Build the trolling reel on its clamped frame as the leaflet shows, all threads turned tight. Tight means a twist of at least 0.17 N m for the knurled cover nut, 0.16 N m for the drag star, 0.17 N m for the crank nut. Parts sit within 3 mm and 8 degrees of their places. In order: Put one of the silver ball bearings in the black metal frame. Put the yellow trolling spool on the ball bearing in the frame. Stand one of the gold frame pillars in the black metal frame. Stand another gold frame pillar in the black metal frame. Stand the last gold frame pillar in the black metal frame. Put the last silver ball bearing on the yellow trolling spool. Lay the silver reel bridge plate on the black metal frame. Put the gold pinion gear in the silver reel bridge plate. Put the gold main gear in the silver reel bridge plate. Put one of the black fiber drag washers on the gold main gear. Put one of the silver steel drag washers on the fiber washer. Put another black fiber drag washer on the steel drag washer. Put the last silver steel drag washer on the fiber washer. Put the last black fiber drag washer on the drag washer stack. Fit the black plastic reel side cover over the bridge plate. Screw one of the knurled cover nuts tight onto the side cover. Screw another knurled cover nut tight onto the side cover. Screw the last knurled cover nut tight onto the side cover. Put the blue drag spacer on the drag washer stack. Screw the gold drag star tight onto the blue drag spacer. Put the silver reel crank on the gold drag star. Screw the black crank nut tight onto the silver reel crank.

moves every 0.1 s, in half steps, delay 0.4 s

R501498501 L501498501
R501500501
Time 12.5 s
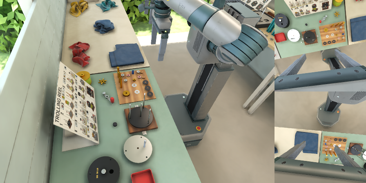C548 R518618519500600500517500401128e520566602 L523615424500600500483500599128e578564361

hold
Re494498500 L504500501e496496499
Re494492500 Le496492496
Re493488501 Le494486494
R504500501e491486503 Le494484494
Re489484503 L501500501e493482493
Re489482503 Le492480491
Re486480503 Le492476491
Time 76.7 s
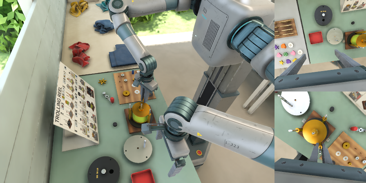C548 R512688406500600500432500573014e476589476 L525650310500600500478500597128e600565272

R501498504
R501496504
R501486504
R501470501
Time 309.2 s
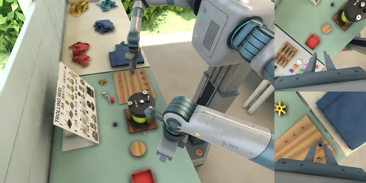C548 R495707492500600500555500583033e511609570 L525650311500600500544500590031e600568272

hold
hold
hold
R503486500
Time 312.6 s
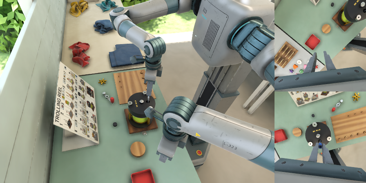C548 R516657393500600500519500598016e478596469 L525650311500600500544500590031e599568272

R501504501
R501506501
R501508501
R501508501
R501508501
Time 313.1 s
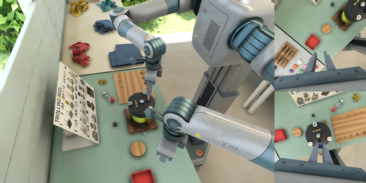C548 R516657393500600500519500598016e479597469 L525650310500600500544500590031e599568272

R501508504
R501508504
R501508504
R501506501
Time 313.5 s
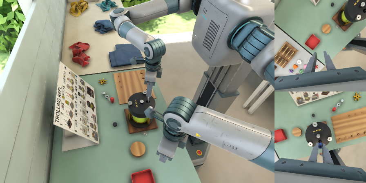C548 R516659393500600500519500598016e479597469 L525650310500600500544500590031e599568272

R501508501
R501510501
R501512501
R501512501
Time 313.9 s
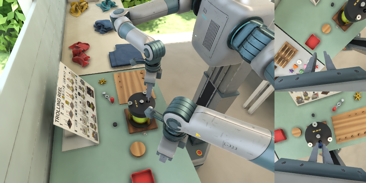C548 R516660393500600500519500598016e479598469 L525650310500600500544500590031e599568272

R501512501
R501512501
R501514501
R501514501
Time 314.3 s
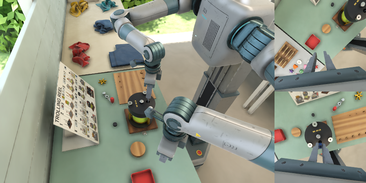C548 R516662393500600501519499598016e479600469 L525650310500600500544500590031e599568272

R501514501
R501514501
R501514501
R501514501
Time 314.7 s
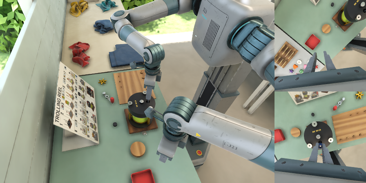C548 R516664393500600501519499598016e480601469 L525650311500600500544500590031e599568272

R501514501
R501514501
R501514501
R501514501
